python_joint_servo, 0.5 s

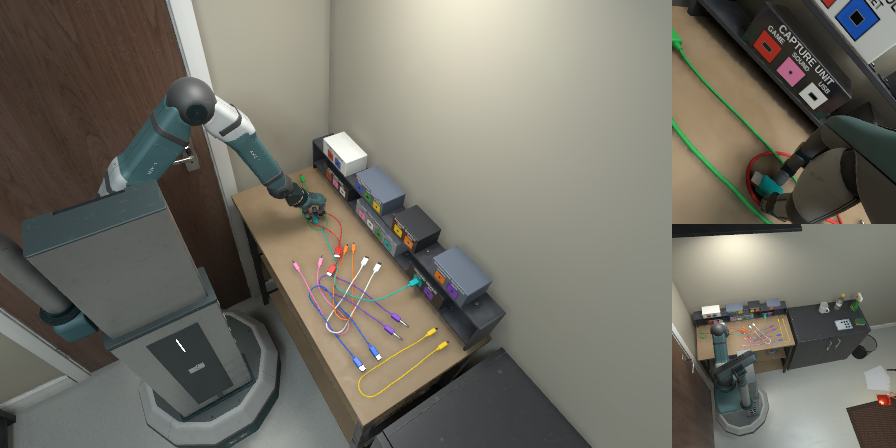R joints 94 40 118 -15 -4, 38 -527 17, -5 0 -100, -1 -100 0, 4, tips 15 34 125, 16 61 125, 7 45 66. Torso joints 619. Base. Camera -712 -136 977, 55 -35 -76, -51 -86 3
arm.servo_j([1.636, 0.692, 2.061, -0.259, -0.075])
arm.gripper.move(0.004)
arm.move_thumb(0.015, 0.034, 0.125)
arm.move_index(0.016, 0.061, 0.125)
arm.move_middle(0.007, 0.045, 0.066)
torso.move(0.619)
base.move(0.000, 0.000, 0.000)

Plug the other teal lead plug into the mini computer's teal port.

arm.servo_j([1.635, 0.691, 2.036, -0.234, -0.074])
arm.gripper.move(0.000)
arm.move_thumb(0.015, 0.041, 0.123)
arm.move_index(0.017, 0.055, 0.124)
arm.move_middle(0.007, 0.044, 0.066)
base.move(0.000, 0.000, 0.001)
